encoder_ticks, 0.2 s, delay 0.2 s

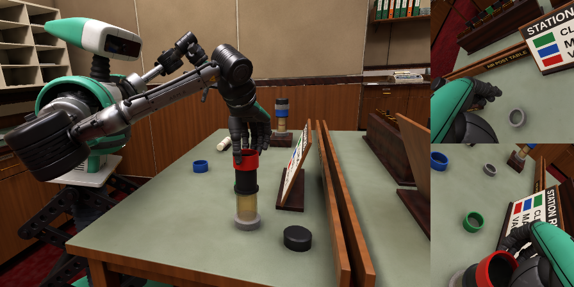R joints 77 80 -45 93 114 -86 -46, 492 -382 982, -2 0 -100, 50 87 -1, 52, tips 15 12 124, 21 78 126, 4 80 125, -13 73 122, -28 75 109. L joints 134 31 -90 109 84 -89 79, 485 13 1069, 0 0 -100, -100 0 0, 96, tips 15 12 123, 21 -106 124, 4 -106 125, -13 -107 122, -28 -104 102. Torso joints 169. Base. Camera 383 -944 1171, 8 96 -27, 99 -10 -6
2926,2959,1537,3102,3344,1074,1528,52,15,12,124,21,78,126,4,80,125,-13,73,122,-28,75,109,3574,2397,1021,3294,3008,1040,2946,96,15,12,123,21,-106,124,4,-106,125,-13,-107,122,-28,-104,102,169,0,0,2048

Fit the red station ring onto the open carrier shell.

2858,2986,1514,3124,3355,1156,1486,37,16,25,123,20,71,124,4,75,124,-13,72,121,-28,75,109,3574,2397,1020,3294,3008,1040,2946,96,15,12,123,21,-106,124,4,-106,125,-13,-107,122,-28,-104,102,169,0,0,2048
